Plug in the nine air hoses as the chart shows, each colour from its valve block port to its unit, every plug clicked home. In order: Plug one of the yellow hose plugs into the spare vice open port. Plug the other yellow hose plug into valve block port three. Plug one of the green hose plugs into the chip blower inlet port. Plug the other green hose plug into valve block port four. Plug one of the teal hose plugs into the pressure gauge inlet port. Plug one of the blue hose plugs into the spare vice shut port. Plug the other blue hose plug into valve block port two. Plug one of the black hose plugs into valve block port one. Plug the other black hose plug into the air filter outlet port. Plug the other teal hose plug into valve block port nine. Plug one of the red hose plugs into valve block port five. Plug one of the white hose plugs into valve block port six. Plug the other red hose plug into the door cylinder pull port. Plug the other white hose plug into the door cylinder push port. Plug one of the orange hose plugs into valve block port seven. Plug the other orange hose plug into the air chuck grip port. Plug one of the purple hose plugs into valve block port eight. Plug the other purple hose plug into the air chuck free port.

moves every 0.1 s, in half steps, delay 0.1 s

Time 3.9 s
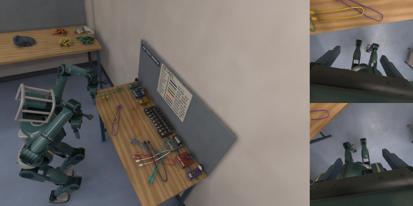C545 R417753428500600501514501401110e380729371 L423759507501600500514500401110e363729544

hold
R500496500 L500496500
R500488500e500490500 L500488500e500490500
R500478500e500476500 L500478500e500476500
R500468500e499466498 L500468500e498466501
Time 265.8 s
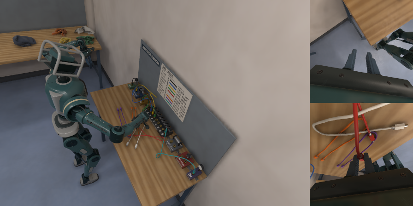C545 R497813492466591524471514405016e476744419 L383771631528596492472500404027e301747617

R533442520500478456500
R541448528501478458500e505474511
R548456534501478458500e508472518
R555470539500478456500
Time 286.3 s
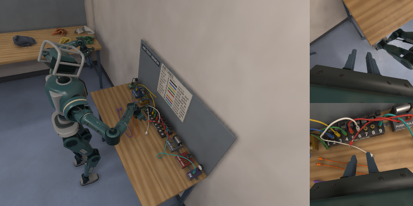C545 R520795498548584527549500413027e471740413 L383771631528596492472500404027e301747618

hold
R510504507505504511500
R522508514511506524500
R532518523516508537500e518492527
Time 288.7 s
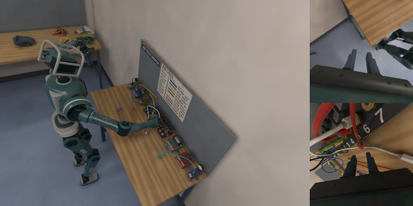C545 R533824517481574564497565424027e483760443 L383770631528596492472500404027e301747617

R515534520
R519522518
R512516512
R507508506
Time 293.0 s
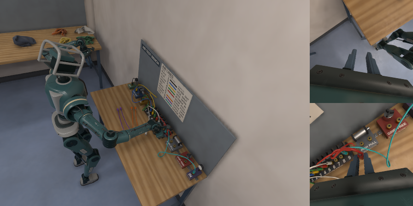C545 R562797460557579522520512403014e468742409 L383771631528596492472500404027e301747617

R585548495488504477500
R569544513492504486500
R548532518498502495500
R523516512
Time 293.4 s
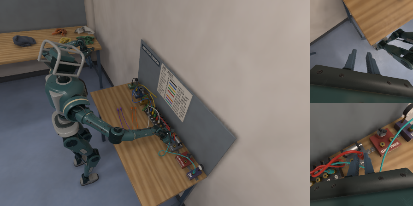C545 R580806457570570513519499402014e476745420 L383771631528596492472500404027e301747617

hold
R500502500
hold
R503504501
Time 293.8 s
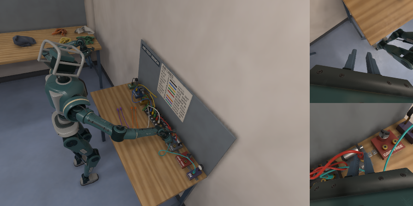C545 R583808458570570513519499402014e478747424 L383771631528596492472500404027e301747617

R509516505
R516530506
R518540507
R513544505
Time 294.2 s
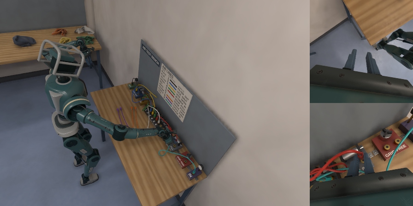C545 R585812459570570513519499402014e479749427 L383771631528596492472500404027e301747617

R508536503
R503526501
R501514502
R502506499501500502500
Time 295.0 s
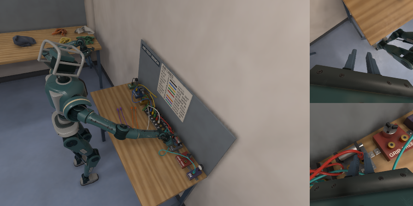C545 R587819460570570514519500402014e481754432 L383771631528596492472500404027e301747617

R500514500
R501512502e501500508
R500518500
R500524500
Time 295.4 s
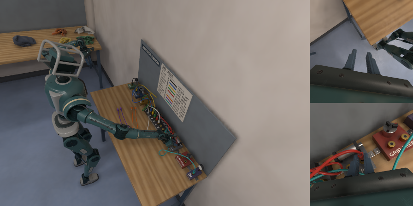C545 R587821459571569514519500402014e481755433 L383771631529595492472500404027e301747617

hold
hold
hold
R501512502
R501500502
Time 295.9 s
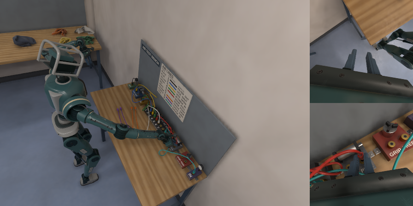C545 R587821459571569514519500402014e481755433 L383771631529595492472500404027e301747617

R501484502
R501470502
R500464500
R499472498
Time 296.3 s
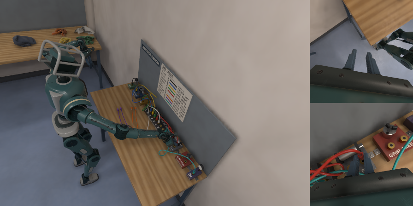C545 R587817460570570514519500402014e481753432 L383771631528596492472500404027e301747617

R502484499
R500496500
hold
hold
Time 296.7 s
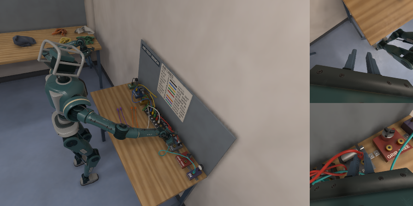C545 R587814459570570514519500402014e481751431 L383771631528596492472500404027e301747617

R498512501
R494522501
R494524501502500499500
R496520500
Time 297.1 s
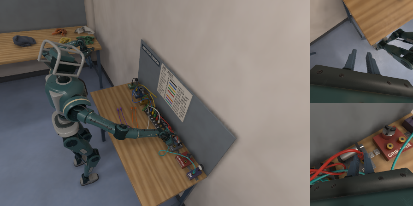C545 R586817460570570514519500402014e481752431 L383771631528596492472500404027e301747617

hold
R500504500
hold
hold
R500506500
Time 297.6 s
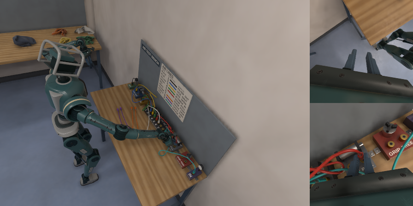C545 R586819460570570514519500402014e481753431 L383771631528596492472500404027e301747617

R500510500
R500512500
R500512500
R498512501
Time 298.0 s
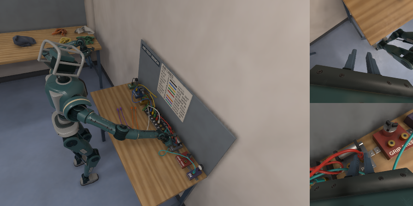C545 R586820459570570514519500402014e481754431 L383771631528596492472500404027e301747617

R500514500
R500514500
hold
hold
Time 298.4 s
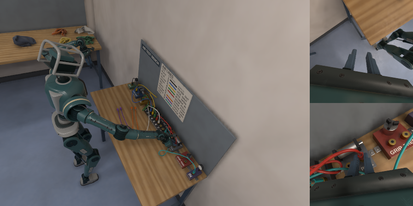C545 R585822460571569514519500402014e481755432 L383771631528596492472500404027e301747617

R502518499
R502526499
R502530499
R503538501
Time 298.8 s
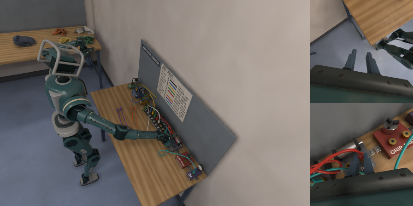C545 R585822460571569515519501402014e481756432 L383771631529595492472500404027e301747617

hold
hold
R500516500e502494505
R498502501
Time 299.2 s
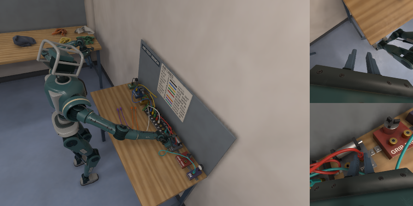C545 R586824460572568515519501402014e481757433 L382771631529595492472500404027e301747617

R498498501
R498496501499500503500
R498502501
R498510501
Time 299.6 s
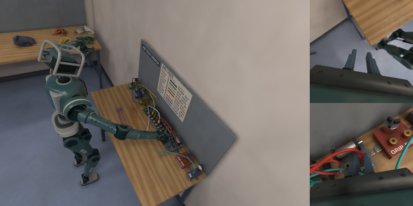C545 R586824460570570514520500402014e481755433 L383771631528596492472500404027e301747617

R498508501
R497502499
hold
hold
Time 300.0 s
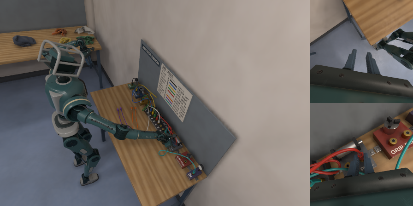C545 R586824460571569514519500402014e481755433 L383771631528596492472500404027e301747617

hold
R498502501499500503513
hold
hold
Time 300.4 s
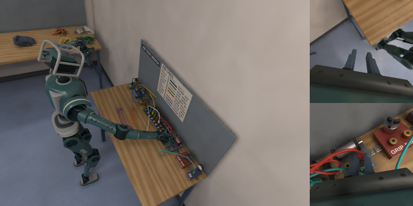C545 R585824460570570514520500402018e481755433 L383771631528596492472500404027e301747617

hold
R492488497
R475470493
R456450485
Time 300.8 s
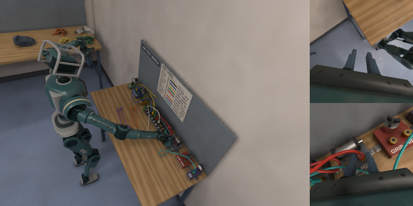C545 R585823460570570514520500402027e481754432 L383771631528596492472500404027e301747617

R436434480
R425426474499500507500
R419428470495500522500
R415434470493500534500
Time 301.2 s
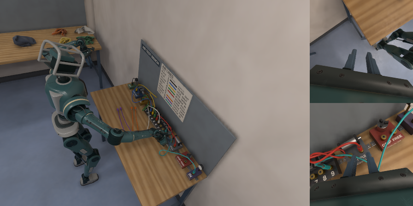C545 R572810455569572514519500402027e473746415 L383771631528596492472500404027e301747617

R408436471493498538500
R415446472492498536500
R433460477492500532500
R457478486495500524500
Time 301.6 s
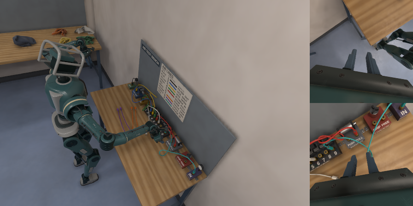C545 R553797449549587510520500402027e464742404 L383771631528596492472500404027e301747617

R481492496
hold
R500500500
hold
R496496511497494503500
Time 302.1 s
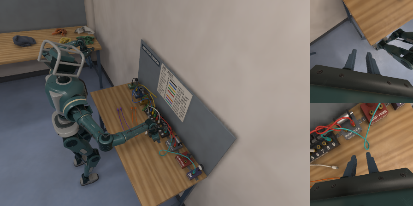C545 R548794448540591508520500402027e463741403 L383771631528596492472500404027e301747617

R488488527491486510500e517486519
R481484550483478516500e531478535
R473486571477468523500e543472553
R466498585475462527500
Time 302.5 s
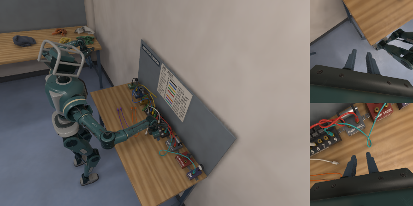C545 R545792453533594506529495404027e467739407 L383770631528596492472500404027e301747617

R464508592474460529500
R463522593474462529500
R463532593475462528500
R463542589475462528500e543498608
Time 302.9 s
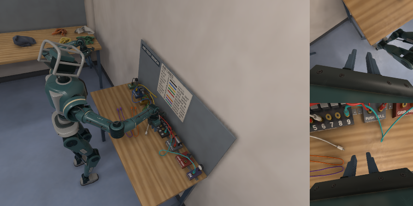C545 R538794472513599493557487419027e478735424 L383771631528596492472500404027e301747617

R466550585475462527500
R469556577475460527500
R472558569475460528500
R476560559475462528500
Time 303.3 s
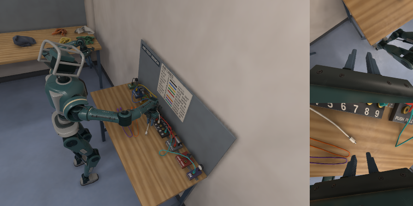C545 R531804491497597475580488442027e486737448 L383771631528596492472500404027e301747617

R477564547473462527500
R482558534477468523500
R489550520485476515500
R495534509492486508500
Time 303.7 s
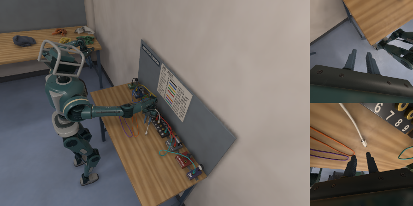C545 R526817502487589456594497467027e486747473 L383771631528596492472500404027e301747617

hold
R501502502
hold
R500500500
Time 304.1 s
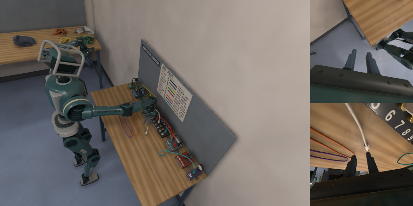C545 R525821503487587452596500473027e484751477 L383771631528596492472500404027e301747617

R502506490
R507516475502496499500
R508528464504492498500e509500465
R508536459506490499500e507498462
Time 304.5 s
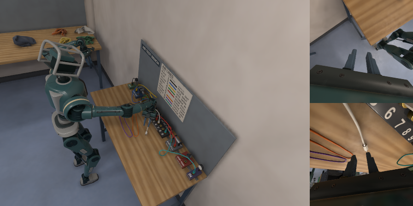C545 R526824500488587452597500475027e485751475 L383771631528596492472500404027e301747617

R509540465506492499500e504506470
R508542473504492498500e502514479
R504542485502494499500
R502534495
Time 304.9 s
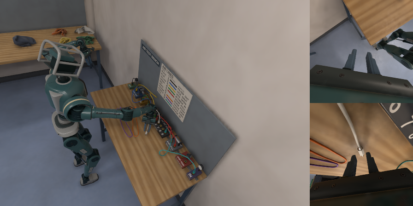C545 R528832493492589454598499481027e486752468 L383771631528596492472500404027e301747617

R499528498
R500520500
R501514502
R501506502
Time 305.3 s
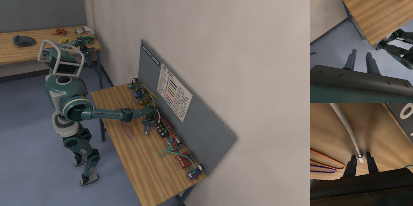C545 R528837492492589454598500482027e485756469 L383770631528596492472500404027e301747617

hold
R501506502502500499473
hold
hold
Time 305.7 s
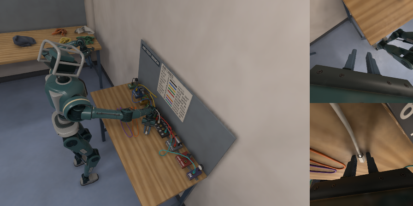C545 R528837492492589455598500482022e485756470 L383771631528596492472500404027e301747617

R502506499500500500500
hold
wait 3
R501482497
R501456497501502497500
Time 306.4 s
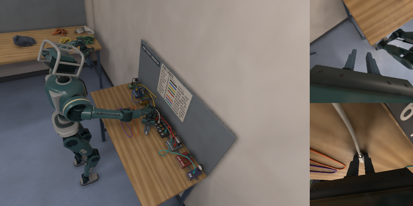C545 R528837493492589455598500482015e485756470 L383771631528596492472500404027e301747617

R502432495510510489500
R500426489520516480500
R500430485528522474500e498440398 Le500502500
R501436482531524471500e490448397
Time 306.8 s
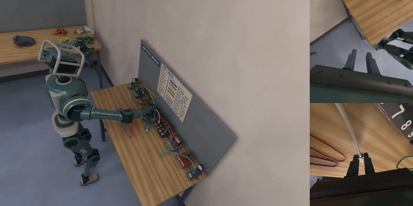C545 R528825491497592462597493476015e487747458 L383771631528596492472500404027e301747617

R502438479531526471500
R505438478531526471500
R509440472531524471500
R513442466531524471500
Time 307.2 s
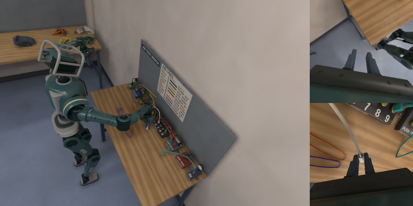C545 R528812487513598483587481455015e483738436 L383771631528596492472500404027e301747618

R518448461531526471500
R524454456531526471500
R532462453531524471500
R540470452530524469500
